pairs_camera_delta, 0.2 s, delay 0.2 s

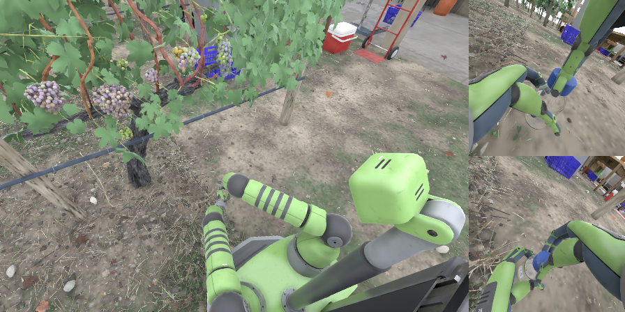R -34 212 1529, -6 65 76, 3 -76 65, 46, tips 14 11 147, 23 71 144, 6 72 144. L -28 265 1591, 57 -2 82, 67 60 -45, 76, tips 14 5 145, 23 -84 145, 6 -87 145. Camera 1438, 6 -65 -76

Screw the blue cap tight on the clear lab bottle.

R: position x=+0 y=-1 z=+0 rotation rx=+0.5 ry=+0.0 rz=+0.0 grip=+2 thumb thumb_x=+0 thumb_y=-2 thumb_z=+0 index index_x=+0 index_y=+1 index_z=+0 middle middle_x=+0 middle_y=+2 middle_z=+0 | L: position x=+0 y=+0 z=+0 rotation rx=-0.4 ry=+0.1 rz=-0.2 grip=-15 thumb thumb_x=+2 thumb_y=-18 thumb_z=+3 index index_x=-2 index_y=+18 index_z=-3 middle middle_x=+0 middle_y=+11 middle_z=-2
